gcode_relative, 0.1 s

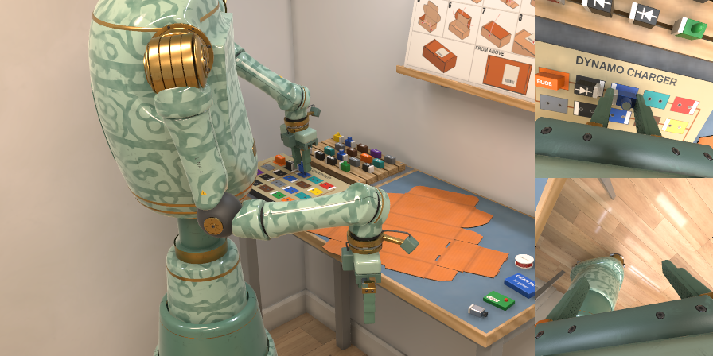R 362 -308 58, 0 0 -100, 0 -100 0, 110. L 252 406 27, 7 5 -100, 61 -79 0, 31. Base. Camera 248 -1554 927, -5 90 -43, 100 2 -7

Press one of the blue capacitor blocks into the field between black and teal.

T2 G91 G1 X0.2 Y0.0 Z-5.5 A0.0 B0.0 C0.0 S0.8
